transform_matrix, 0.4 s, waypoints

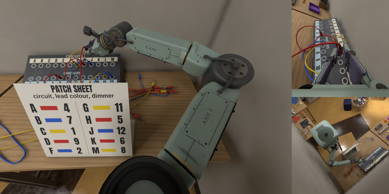R 796 259 1065, 47 77 -43, 84 -24 48, 15. Base. Head -2 47. Camera 236 -3 1312, 68 -2 -73, -3 -100 0
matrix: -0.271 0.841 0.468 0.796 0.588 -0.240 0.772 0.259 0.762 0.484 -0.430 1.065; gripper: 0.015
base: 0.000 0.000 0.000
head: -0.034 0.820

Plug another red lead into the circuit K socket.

matrix: -0.275 0.845 0.459 0.797 0.592 -0.227 0.774 0.258 0.758 0.485 -0.437 1.064; gripper: 0.000
base: -0.001 0.000 0.000
